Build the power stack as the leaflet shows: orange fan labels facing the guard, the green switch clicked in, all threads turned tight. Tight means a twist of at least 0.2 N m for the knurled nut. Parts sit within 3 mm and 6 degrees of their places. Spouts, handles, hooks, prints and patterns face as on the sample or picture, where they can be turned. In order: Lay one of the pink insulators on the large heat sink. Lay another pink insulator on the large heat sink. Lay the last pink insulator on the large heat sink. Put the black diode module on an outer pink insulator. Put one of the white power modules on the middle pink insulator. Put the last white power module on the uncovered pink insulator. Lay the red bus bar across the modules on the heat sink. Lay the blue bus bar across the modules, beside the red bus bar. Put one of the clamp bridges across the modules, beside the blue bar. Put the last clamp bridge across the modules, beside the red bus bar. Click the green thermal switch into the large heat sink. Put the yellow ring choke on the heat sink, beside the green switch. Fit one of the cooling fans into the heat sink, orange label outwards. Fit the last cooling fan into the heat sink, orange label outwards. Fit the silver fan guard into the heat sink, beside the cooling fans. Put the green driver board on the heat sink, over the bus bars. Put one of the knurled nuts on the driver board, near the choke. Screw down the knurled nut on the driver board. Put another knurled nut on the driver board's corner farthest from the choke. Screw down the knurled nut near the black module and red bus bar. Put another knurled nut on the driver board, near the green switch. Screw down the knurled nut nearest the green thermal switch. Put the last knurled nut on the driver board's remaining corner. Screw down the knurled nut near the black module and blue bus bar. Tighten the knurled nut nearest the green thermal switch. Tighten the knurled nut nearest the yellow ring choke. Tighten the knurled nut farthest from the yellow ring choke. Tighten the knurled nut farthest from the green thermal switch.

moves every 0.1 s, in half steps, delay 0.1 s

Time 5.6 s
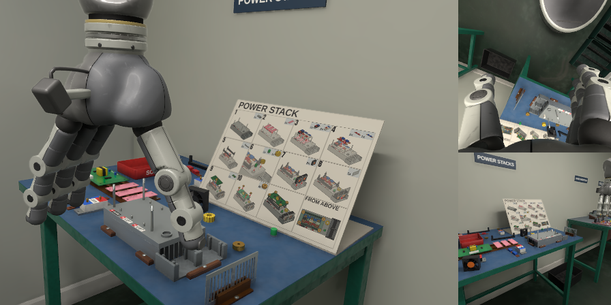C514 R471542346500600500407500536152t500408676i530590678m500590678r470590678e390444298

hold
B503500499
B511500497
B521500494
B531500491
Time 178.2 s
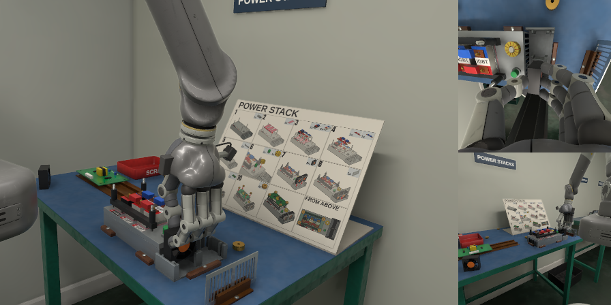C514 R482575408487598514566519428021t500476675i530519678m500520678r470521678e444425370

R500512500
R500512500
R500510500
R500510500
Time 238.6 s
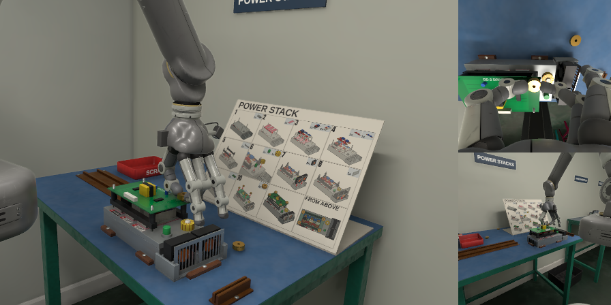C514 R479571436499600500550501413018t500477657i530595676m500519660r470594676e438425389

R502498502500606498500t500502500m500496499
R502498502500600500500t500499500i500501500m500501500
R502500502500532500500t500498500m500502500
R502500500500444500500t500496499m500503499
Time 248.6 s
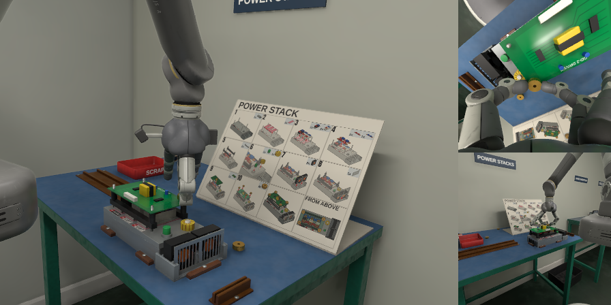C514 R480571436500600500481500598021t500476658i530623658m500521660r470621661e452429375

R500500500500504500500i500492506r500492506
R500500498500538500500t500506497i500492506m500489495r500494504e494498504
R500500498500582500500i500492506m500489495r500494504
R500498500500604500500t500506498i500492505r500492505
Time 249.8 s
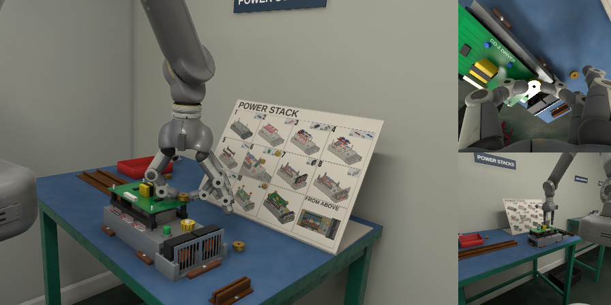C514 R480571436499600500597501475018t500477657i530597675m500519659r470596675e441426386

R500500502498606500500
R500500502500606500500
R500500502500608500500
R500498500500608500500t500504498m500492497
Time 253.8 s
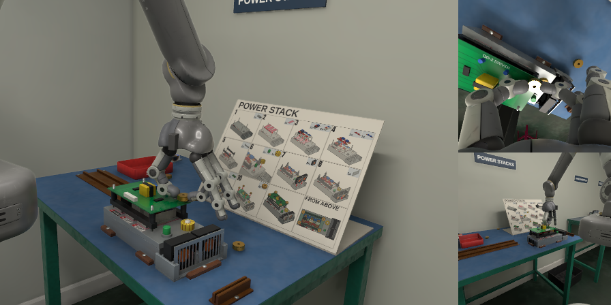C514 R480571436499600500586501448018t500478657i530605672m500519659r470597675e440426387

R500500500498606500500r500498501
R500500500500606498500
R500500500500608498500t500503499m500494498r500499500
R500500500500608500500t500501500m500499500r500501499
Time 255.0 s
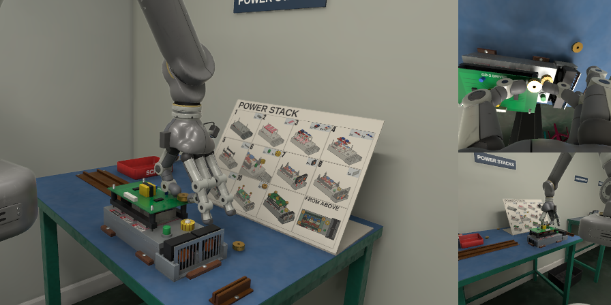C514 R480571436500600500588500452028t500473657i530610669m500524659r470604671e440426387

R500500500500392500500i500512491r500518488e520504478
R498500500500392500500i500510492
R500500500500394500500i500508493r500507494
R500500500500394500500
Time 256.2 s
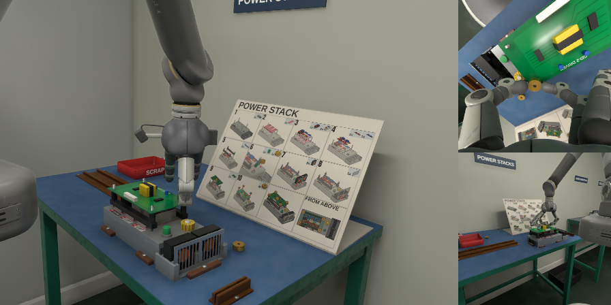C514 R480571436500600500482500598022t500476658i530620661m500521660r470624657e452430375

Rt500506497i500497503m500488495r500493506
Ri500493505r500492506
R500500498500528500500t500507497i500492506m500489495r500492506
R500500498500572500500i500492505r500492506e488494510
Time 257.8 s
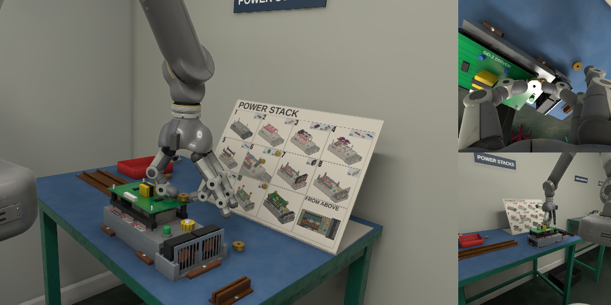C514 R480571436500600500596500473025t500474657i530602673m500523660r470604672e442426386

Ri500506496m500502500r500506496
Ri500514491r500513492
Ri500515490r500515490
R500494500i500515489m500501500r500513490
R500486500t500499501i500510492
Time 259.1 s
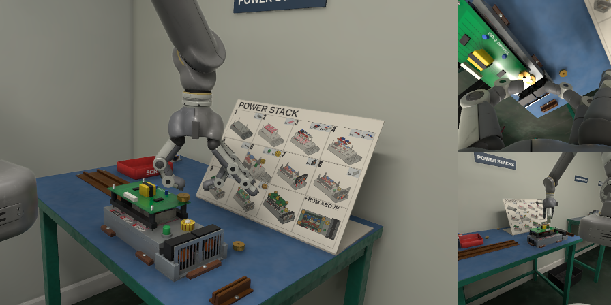C514 R487565435500600500598500518035t500469658i530624657m500528660r470622660e443426381

R538500493500432500500r500504496
R540500493500434500500
R538506493500432500500r500504496
R538512493500432500500
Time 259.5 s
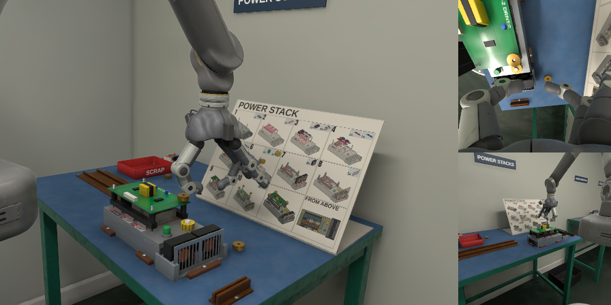C514 R496565433500600500576500565035t500469658i530624657m500528660r470622660e451429377

R540528493500432500500
R538548493500432500500
R538564493500436498500e564546491
R536572495500438498500
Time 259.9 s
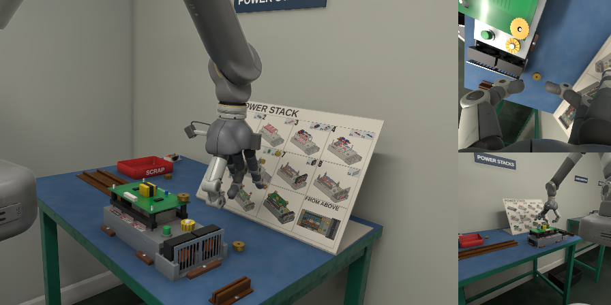C514 R504573432499600500532500595035t500469658i530624657m500528660r470622660e463437375

R528568494500450498500
R518558496500464500500
R512540498502478498500
R506522498502492498500
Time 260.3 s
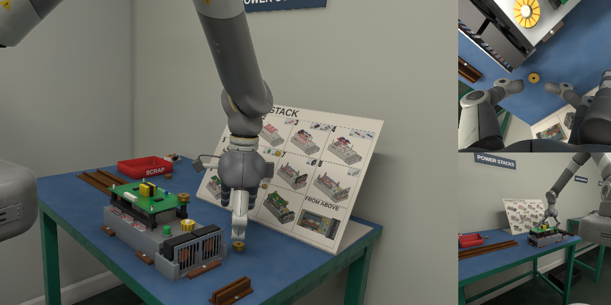C514 R510587431499600500497500600035t500469658i530624657m500528660r470622660e473446375

R500508498
R498502500500500500500
hold
hold
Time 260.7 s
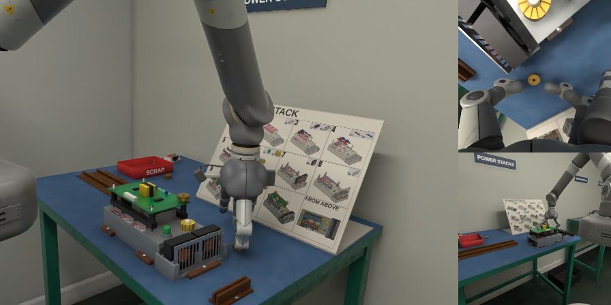C514 R510589431500600500495500600035t500469658i530624657m500528660r470622660e474447375

hold
R500502500
R502506500
R500512500
R500518500
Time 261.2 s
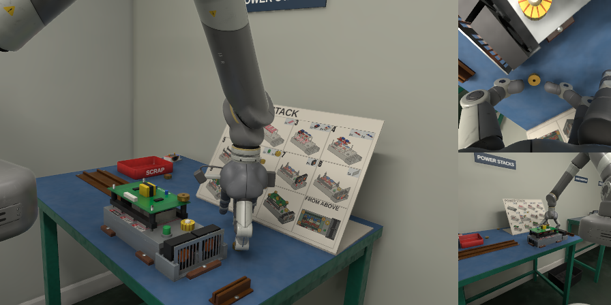C514 R511591431500600500495500600035t500469658i530624657m500528660r470622660e475448376

R500522500
R500522500
R500514500
R500508500
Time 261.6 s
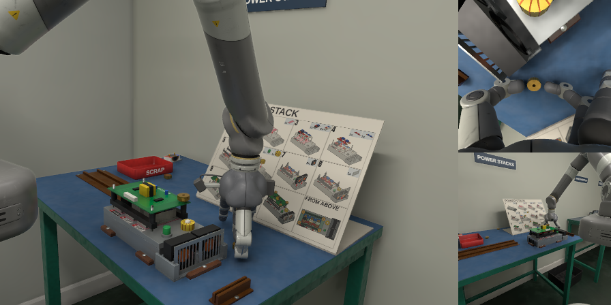C514 R511595431500600500495500600035t500469658i530624657m500528660r470622660e477450377

hold
hold
Rt500505500m500496500r500503497
Rt500512500m500489500
Rt500502499i500499501m500497499r500502498
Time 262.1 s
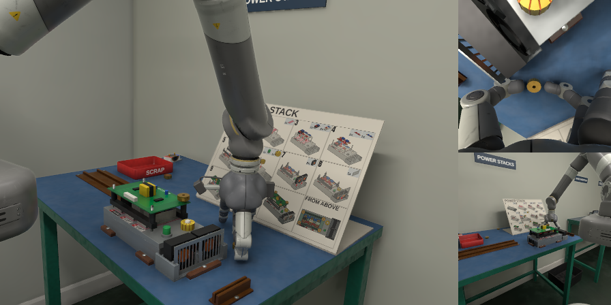C514 R511595431500600500495500600032t500471658i530624657m500526660r470622660e477450377

Rt500501500i500501500m500498500r500503497
Rt500497500m500499500
Rt500500499i500498502m500495499r500502498
Rt500502498i500493506m500493498r500497502
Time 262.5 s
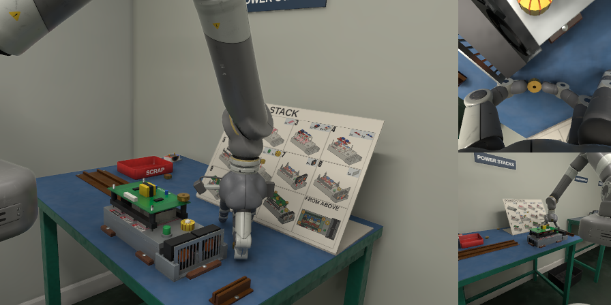C514 R511595431500600500495500600025t500474658i530625657m500522660r470620661e477450377

Rt500505500i500501499m500496500r500505496
Rt500501500i500502498m500500501
Rt500502499i500501499m500498499r500505496
Rt500503498i500493506m500495497r500497502
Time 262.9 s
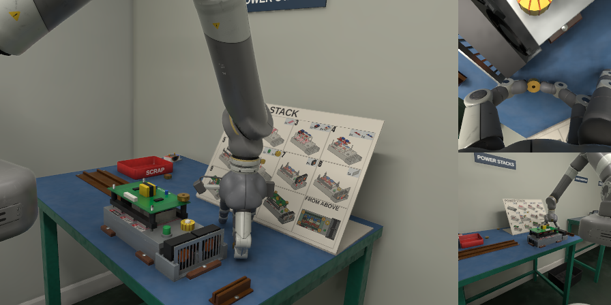C514 R511595431500600500495500600021t500475658i530623658m500520660r470621660e477450377

Rr500492507
Rt500504499i500492506m500494498r500492506
Ri500492506r500492506
Ri500492506r500492506
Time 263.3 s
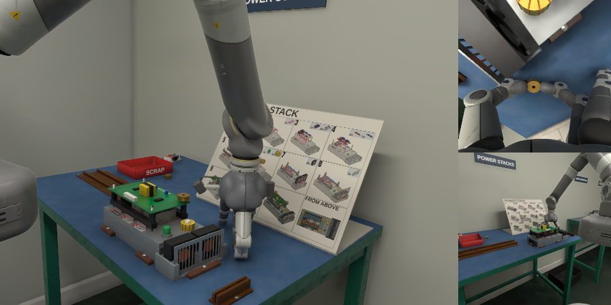C514 R511595431500600501495499600020t500476657i530617664m500519660r470617664e477450377

Ri500492506r500492506
R500500498m500494497r500492505
R500498496
R500496496r500493505
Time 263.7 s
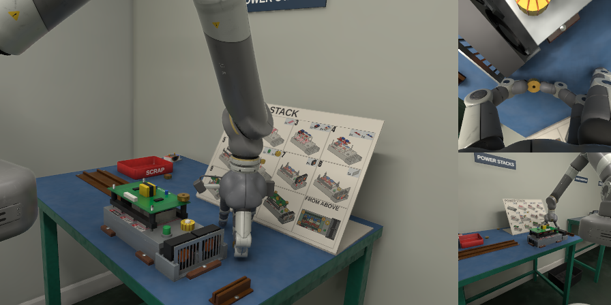C514 R511595431500600501495499600020t500476658i530613667m500519660r470612667e476450377

R500490498r500492505
R500468498
R498444500r500497502
R496426502498498500500i500499501r500496502
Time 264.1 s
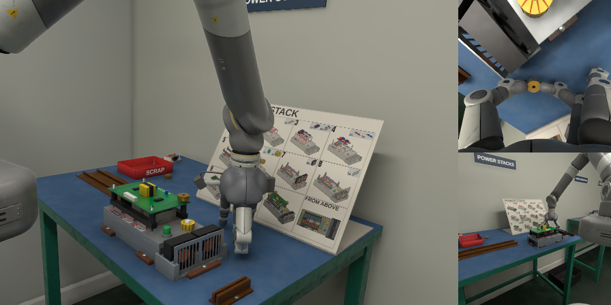C514 R511590430500600501495499600019t500476658i530609670m500519660r470604672e473446375

R492418502498494500500
R480416506500482500500r500498501e454458475
R462416511500468500500r500498501e450458475
R442422517500454500500
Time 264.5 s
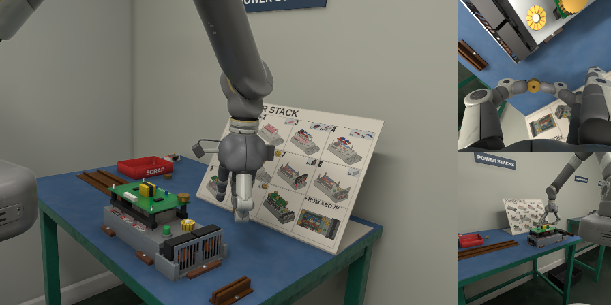C514 R507571431501600500485500599019t500476658i530607671m500519660r470601674e462436370

R428432521498442502500
R422454521498436502500
R420474523500432502500
R420490523500432502500r500498501
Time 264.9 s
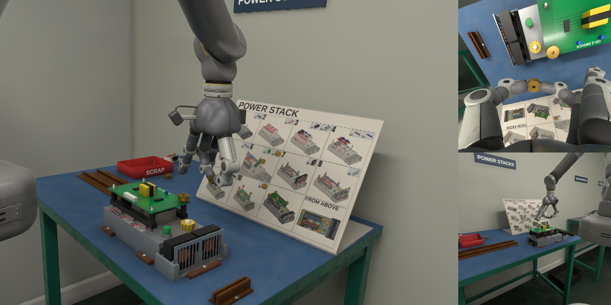C514 R491558436501600500443500582019t500476658i530606671m500519660r470600674e451428368

R418498525500432500500
R418500525500432500500e490494498
R420500523500434502500
R420500521500434502500
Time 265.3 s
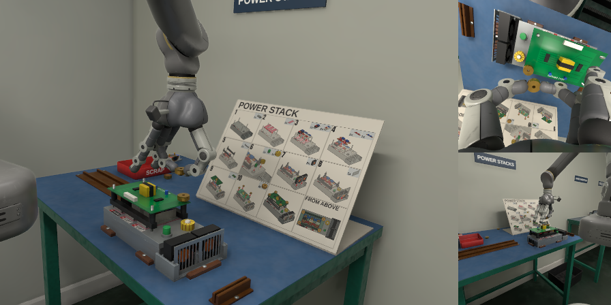C514 R472558441501600500409501541019t500476658i530606671m500519660r470599675e447426368

R420500523500434502500
R418500523500434502500
R420500523500434502500
R422502523500436500500
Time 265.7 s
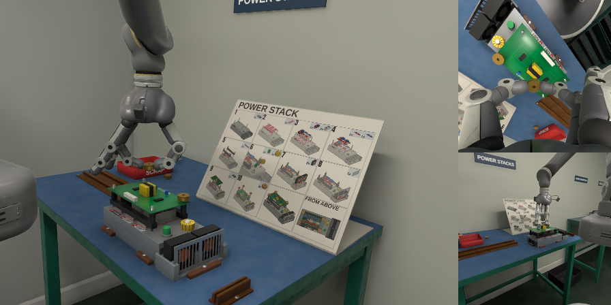C514 R454558446500600500401500490019t500476658i530606671m500519660r470599675e447426370

R428504521500442500500
R442512515500454502500
R462520509502468502500
R480522506502482502500
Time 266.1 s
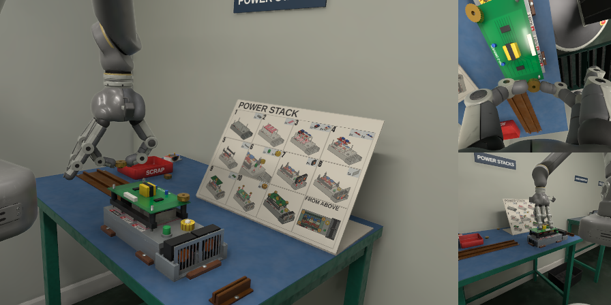C514 R439560450501600500413501451019t500476658i530606671m500519660r470599675e449428375

R492516502
R498508502
hold
R502500500500500500500
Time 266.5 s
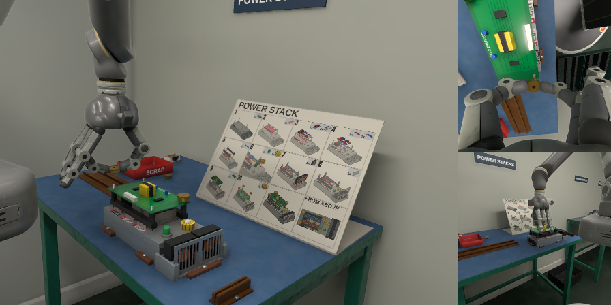C514 R438563451500600500415500447019t500476658i530606671m500519660r470599675e451429377

hold
hold
R500502498
R500504498
R500510498
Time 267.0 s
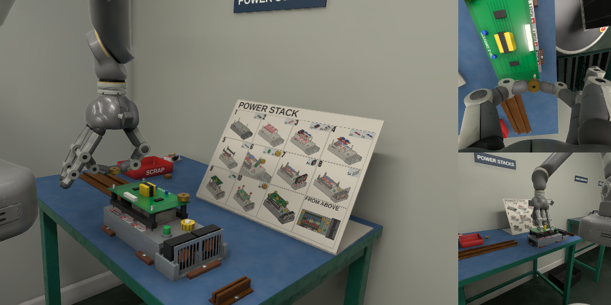C514 R438563450500600500416500446019t500476658i530606671m500519660r470599675e451429377

R500516500
R500520500
R500522500
R500522500
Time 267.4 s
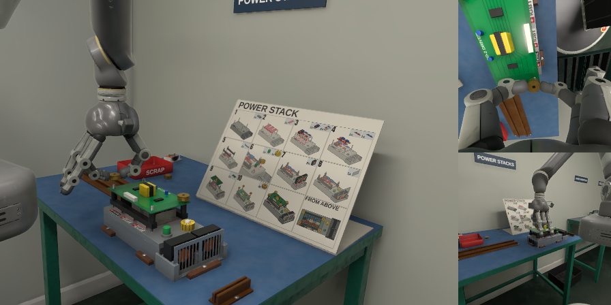C514 R438568450500600500416500446019t500476658i530606671m500519660r470599675e453431380

R500518500
R500512500
hold
hold
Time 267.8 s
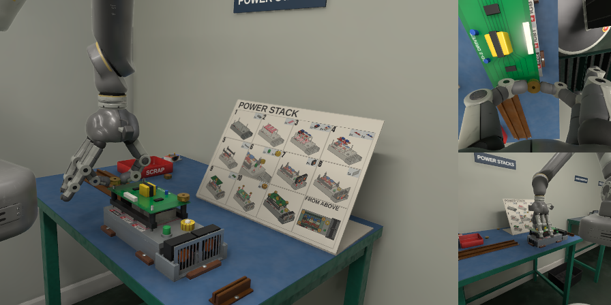C514 R438570450500600501416500446019t500476657i530606671m500518658r470599675e454432381

R498498500
R498490500
R500480498
R500470498
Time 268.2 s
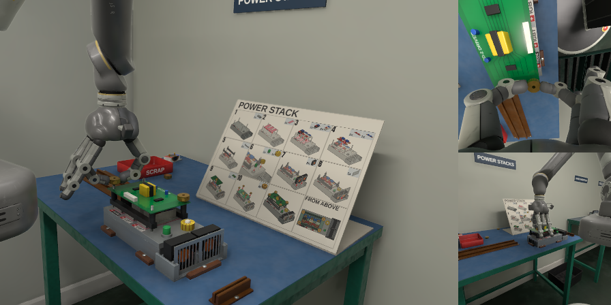C514 R438568450500600500416500446019t500476658i530606671m500519659r470598675e453431380

R500474500
R500484502
R500492500
R500496500
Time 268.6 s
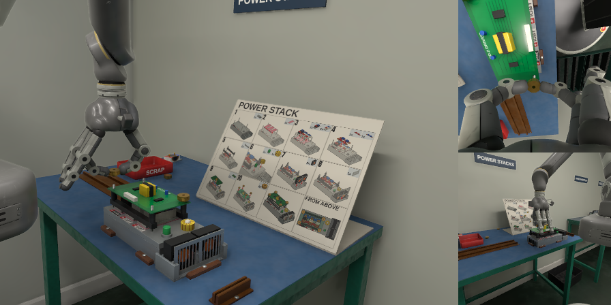C514 R438564450500600500416500447019t500476658i530606671m500519659r470598675e451429377

hold
hold
hold
R500502500
R500504500
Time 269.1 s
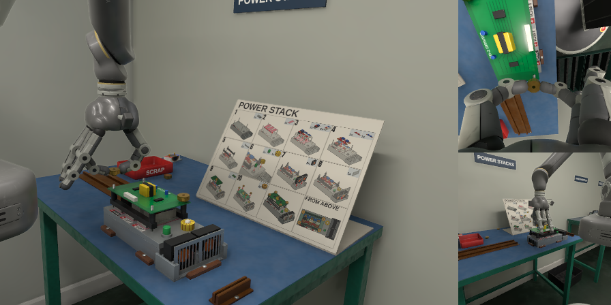C514 R438563450500600500416500446019t500476658i530606671m500519659r470598675e451429377

R500508500
R498514500
R498520500
R500522500
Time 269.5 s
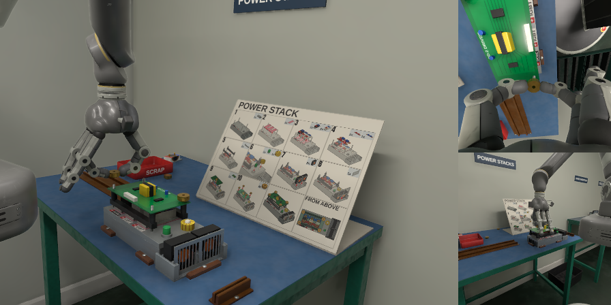C514 R438566450500600500416500446019t500476658i530606671m500519659r470598675e452430379

R500520500
R500516500
R500510500
R500504500
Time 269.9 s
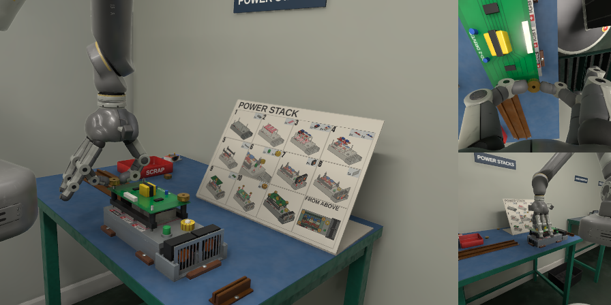C514 R438570450500600500416500446019t500476658i530606671m500519659r470598675e454432382

hold
hold
R502500500500510500500
R502500502500524500500
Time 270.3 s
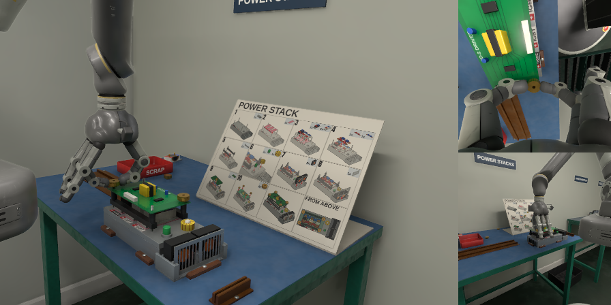C514 R438571450500600500414500449019t500476658i530606671m500519659r470598675e454432382

R502500502500554500500e488494506
R502500500500582500500
R502500500500594500500
R502500502500596500500
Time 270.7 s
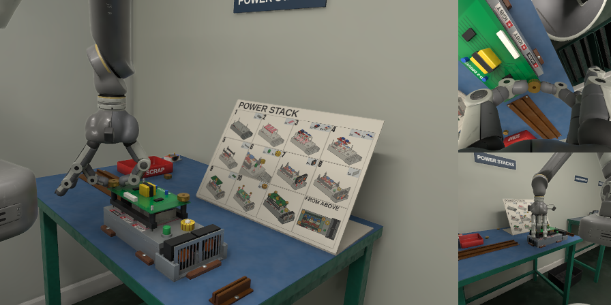C514 R438571451500600500400500502019t500477657i530606671m500519659r470598675e449429384

R502500500500596500500
R502500500500596500500
R502500500500596500500
R502500500500596500500
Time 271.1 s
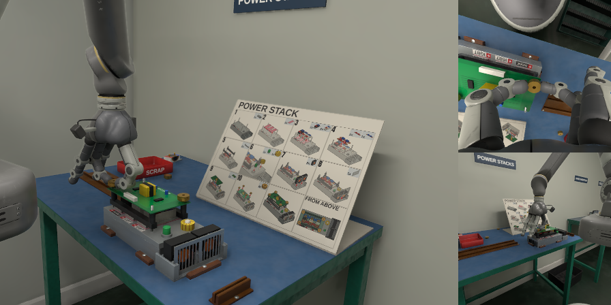C514 R438571451501600500428500569019t500477657i530606671m500519659r470598675e441426387

R502500500500596500500
R502500500500596500500
R502500498500596500500e482494504
R502500498500590500500
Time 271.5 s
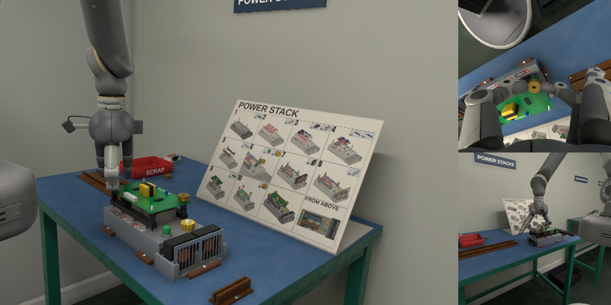C514 R438571451501600500494500600019t500477657i530606671m500519659r470598675e435425389

R502500498500558502500
R500500498500522500500
hold
hold
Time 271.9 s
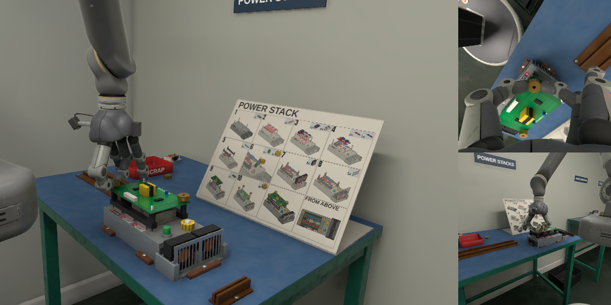C514 R438571451501600500520500598019t500477657i530606672m500519659r470598675e433424390

Rt500502499m500495498
Rt500501500i500501500m500498500
Rt500499500m500501500
Rt500498500m500502500
R502500498t500496500i500500501m500503500
Ri500498502
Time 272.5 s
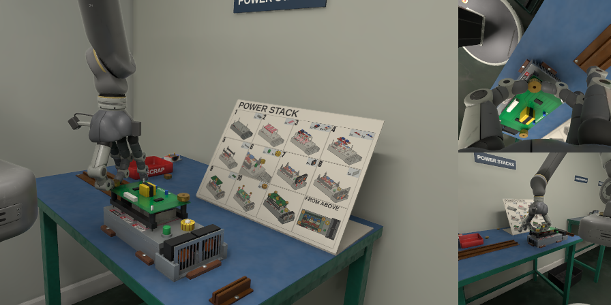C514 R438571451500600500520500598023t500475658i530606671m500522660r470598675e433424390

Rt500498500i500499501
Ri500503498m500502500r500503498
R500500502502494500500i500509494r500514491
R500500500500458500500i500514490r500520487
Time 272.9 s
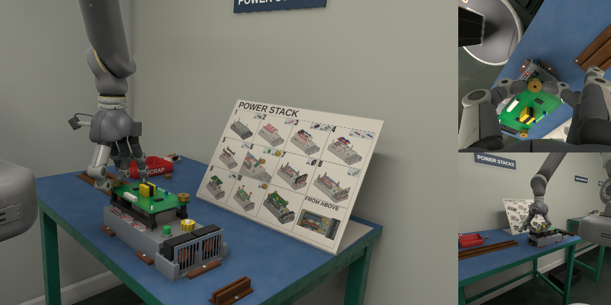C514 R438571451500600500519500598027t500473658i530606672m500524660r470600674e433424389

R500500500500418500500i500511492
R500500500500402502500r500513490
R500498500500400500500i500505496r500508494
R500500500500402500500i500505495r500506495
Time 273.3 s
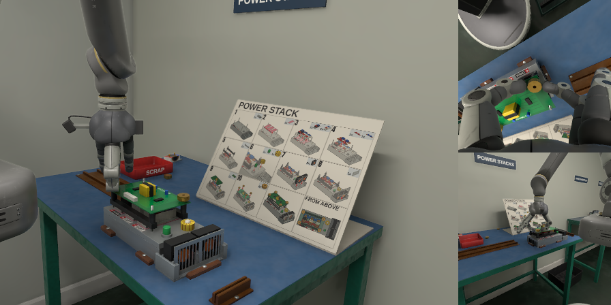C514 R438571451500600500459500591028t500473658i530618663m500525660r470620661e438425387

R498500500500402500500i500505495e536512489
R500500500500402500500i500505496
R502500500500402500500i500506495
R500500500500402500500
